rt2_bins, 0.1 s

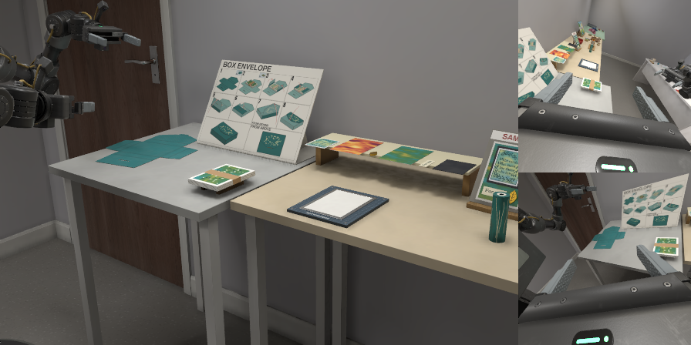R 452 -95 293, 4 98 -21, 100 -5 -6, 110. L 434 420 368, 77 -62 -17, -61 -78 12, 110. Base. Camera 994 -1376 576, -8 94 -33, 100 8 -3

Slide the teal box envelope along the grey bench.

0 128 128 128 128 128 128 0 128 128 128 128 128 128 0 128 128 141
